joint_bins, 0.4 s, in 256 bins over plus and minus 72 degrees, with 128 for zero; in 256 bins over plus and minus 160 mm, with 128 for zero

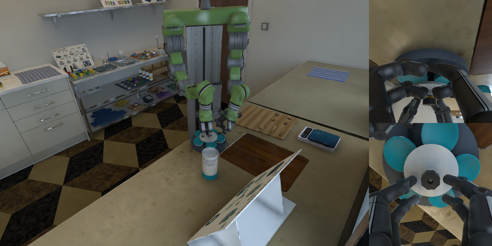R joints -21 5 51 59 113 156 128, 515 -32 78, 0 0 -100, 99 11 0, 40, tips 18 -28 147, 18 28 147, -18 28 147, -18 -27 147. L joints -5 -21 46 90 161 121 -1, 471 66 39, 22 -40 -89, 88 48 1, 0, tips 0 0 147, 18 -11 108, -18 -11 108, -18 11 108. Torso joints 756. Base. Camera 1484 -105 759, -84 -3 -54, -1 100 -5

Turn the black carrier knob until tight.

127 130 136 112 140 113 54 81 128 128 128 128 128 128 128 128 128 128 128 128 128 128 128 128 128 128 128 0 128 128 128 128 128 128 128 128 128 128 128 128 128 128 128 128
